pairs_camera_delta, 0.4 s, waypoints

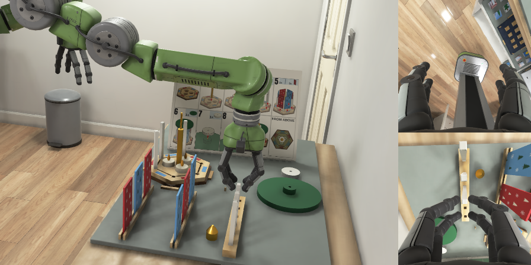R 95 115 1118, -6 93 37, -98 -12 14, 13, tips 18 -15 147, 18 15 147, -18 14 147, -18 -14 147. L -413 -190 1565, -7 93 37, 65 32 -68, 126, tips 18 74 147, 18 -74 147, -18 -74 147, -18 74 147. Base. Camera 657, 7 -93 -37

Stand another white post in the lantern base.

R: position x=-1 y=+1 z=+1 rotation rx=+0.0 ry=-0.1 rz=+0.3 grip=-13 thumb thumb_x=+0 thumb_y=+3 thumb_z=-1 index index_x=+0 index_y=-4 index_z=-1 middle middle_x=+0 middle_y=-9 middle_z=-1 ring ring_x=+0 ring_y=+9 ring_z=-1 | L: position x=+0 y=+1 z=+0 | base forward=+0 left=+0 turn_left=+0.0
